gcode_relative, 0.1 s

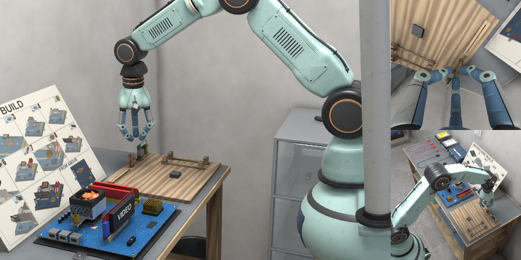R 557 -78 119, 2 -7 -100, 100 -8 2, 17, tips 0 -17 147, 14 9 147, -14 8 146. Base. Camera 3 1193 605, 27 -91 -32, -96 -28 0

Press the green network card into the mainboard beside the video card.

G91 G1 X4.6 Y-18.5 Z-2.8 A1.0 B0.3 C0.4 S17.8
